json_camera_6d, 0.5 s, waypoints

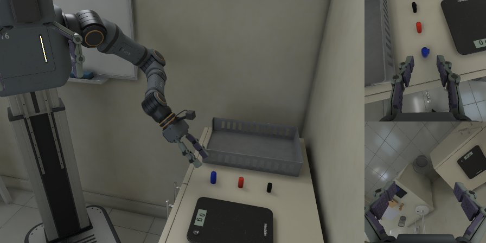R -231 -64 477, 0 88 47, 87 -24 44, 106. L 57 118 951, 65 76 4, -44 42 -79, 46. Camera 637, -1 -88 -47
{"right": {"position": [-0.231, -0.064, 0.477], "rotation": [-0.501, -0.406, 0.764, 0.865, -0.239, 0.441], "gripper": 0.106}, "left": {"position": [0.057, 0.118, 0.951], "rotation": [0.619, -0.494, -0.611, -0.443, 0.423, -0.790], "gripper": 0.046}}

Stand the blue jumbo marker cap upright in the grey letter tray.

{"right": {"position": [-0.231, -0.064, 0.477], "rotation": [-0.501, -0.406, 0.764, 0.865, -0.239, 0.441], "gripper": 0.106}, "left": {"position": [0.100, 0.179, 0.961], "rotation": [0.619, -0.493, -0.611, -0.443, 0.423, -0.790], "gripper": 0.046}}
